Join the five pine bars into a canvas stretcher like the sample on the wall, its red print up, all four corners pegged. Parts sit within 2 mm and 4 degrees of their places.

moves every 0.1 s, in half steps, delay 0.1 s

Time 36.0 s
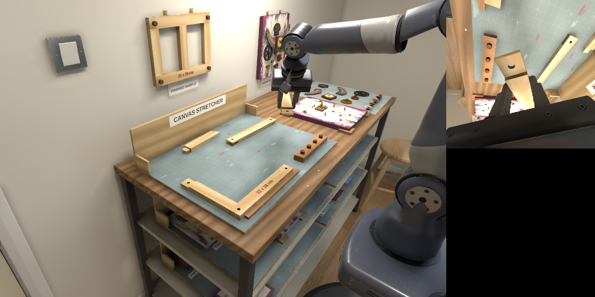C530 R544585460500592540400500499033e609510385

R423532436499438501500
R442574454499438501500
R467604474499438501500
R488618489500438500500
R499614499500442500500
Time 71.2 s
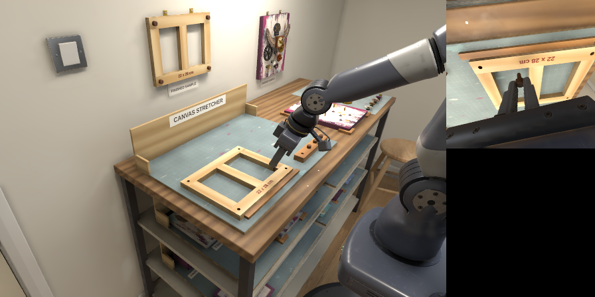C530 R530613416466593516459501409013e614510380

R428500410499462501500
R428502410499464499500
R435512420499470499500
R447520434499478501500
R465530456499488501500
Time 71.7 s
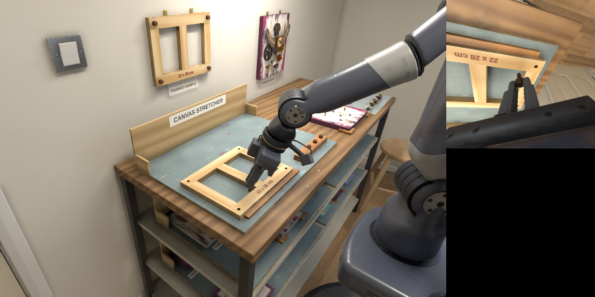C530 R511615393463593505488501401013e601511381

R481534477
R491522492499498501500
hold
hold
hold
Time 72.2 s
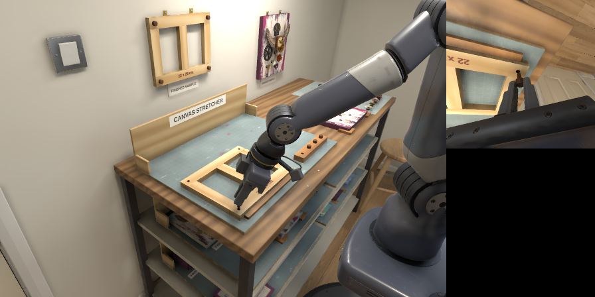C530 R507620388462592503492500400013e596512381

R503500500
R501504501
R501508501497500500500
R503508503
R503508503
R501508501
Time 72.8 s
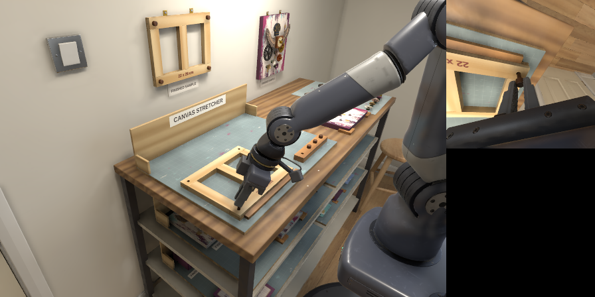C530 R508622389462593502492499400013e595512381

R500508500
R500508500
R501510501
R501508501
R501508501
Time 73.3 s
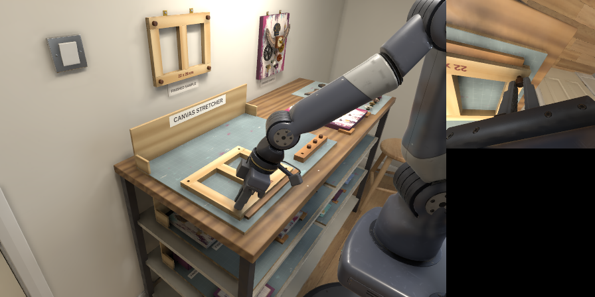C530 R507625389462593502492499400013e593513381

R503508500
R503508500
R500504500
hold
hold
